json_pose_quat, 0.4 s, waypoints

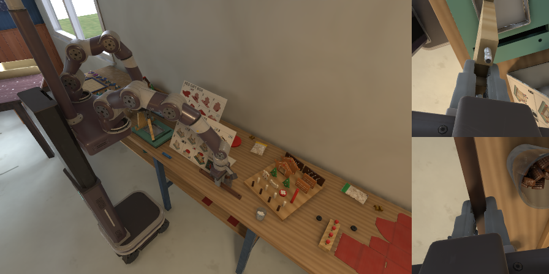R 278 -645 134, 0 1 -100, 100 0 0, 15. L 338 -10 191, 0 0 -100, 87 -49 0, 16. Base. Camera -254 -1021 993, 57 50 -65, 66 -75 0
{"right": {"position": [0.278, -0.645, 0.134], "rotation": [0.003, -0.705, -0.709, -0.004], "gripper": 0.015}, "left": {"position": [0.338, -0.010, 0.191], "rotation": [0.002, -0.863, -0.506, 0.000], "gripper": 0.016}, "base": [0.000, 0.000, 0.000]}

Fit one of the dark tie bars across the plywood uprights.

{"right": {"position": [0.278, -0.646, 0.134], "gripper": 0.000}, "left": {"position": [0.358, -0.028, 0.189], "rotation": [0.004, -0.964, -0.267, 0.000], "gripper": 0.000}}
